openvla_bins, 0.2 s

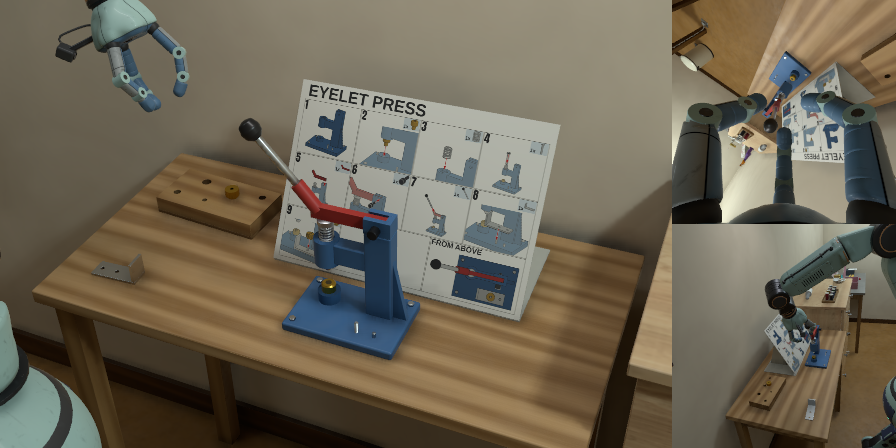R -255 -184 1353, 45 88 17, 41 -38 83, 41, tips 0 -29 146, 25 14 146, -24 14 146. Base. Camera 1748, -4 -81 -59

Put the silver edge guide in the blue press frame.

105 137 140 142 167 153 74 128 128 128 128 128 128 128 128 128 128 128 128
